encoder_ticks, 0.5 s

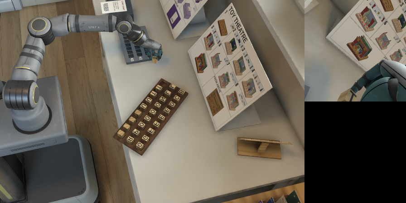R joints -74 79 -89 87 64 48 14, 589 146 67, 7 -13 -99, 91 -39 11, 9, tips 13 25 104, 13 54 105, 5 38 53. Torso joints 404. Base. Camera 290 -796 1255, 16 52 -84, 97 -26 3
1210,2943,1034,3035,2775,2597,2210,9,13,25,104,13,54,105,5,38,53,404,0,0,2048

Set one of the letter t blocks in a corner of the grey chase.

1125,2922,1074,3046,2810,2499,2035,0,14,36,101,14,43,102,5,38,53,403,0,0,2048
